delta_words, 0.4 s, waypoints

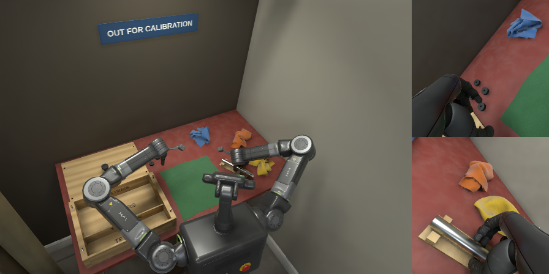R 274 1143 956, -2 100 1, 50 0 87, 30, tips 15 24 124, 24 69 125, 6 69 125, -10 40 66, -21 39 59. L -131 1033 889, 0 100 0, 15 0 -99, 27, tips 15 -18 124, 15 -76 125, 6 -44 74, -10 -40 66, -22 -39 60. Base. Camera 2026, 6 69 72, 100 -9 0

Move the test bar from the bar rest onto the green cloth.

R right 0 ccw 1 tipright 1 close 2t500503500i500498500m500498500r500500499l500500500 L right 0 close 1t500500500i500501500m500500499r500500500l500500500
